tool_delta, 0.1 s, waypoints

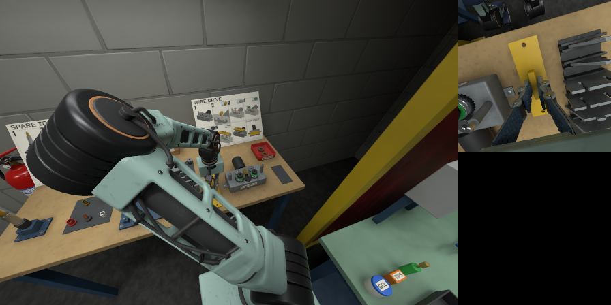R -76 596 414, -1 100 0, -95 -1 -31, 13. Base. Camera 1478, 0 67 74, 100 0 0

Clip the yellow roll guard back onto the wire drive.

R500500474500500501487 B500500500
